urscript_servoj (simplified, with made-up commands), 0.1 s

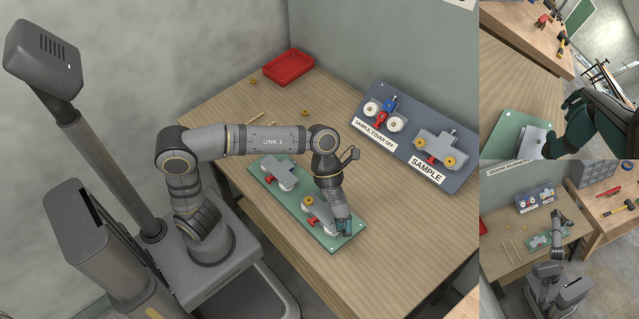R joints 73 -3 43 108 -36 75 96, 315 -260 83, 0 0 -100, -45 -89 0, 29, tips 13 11 91, 13 68 91, 6 37 62. Torso joints 387. Base. Camera -17 -550 891, 25 58 -77, 80 -57 -17
servoj([1.2693, -0.0512, 0.7435, 1.8780, -0.6292, 1.3170, 1.6772])
rq_move(165)
set_thumb([0.013, 0.011, 0.091])
set_index([0.013, 0.068, 0.091])
set_middle([0.006, 0.037, 0.062])
set_torso([0.387])
set_base([0.000, 0.000, 0.0000])

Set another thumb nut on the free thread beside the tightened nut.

servoj([1.2593, -0.0741, 0.7482, 1.8957, -0.6153, 1.3007, 1.6586])
set_index([0.013, 0.067, 0.091])
set_middle([0.006, 0.037, 0.061])
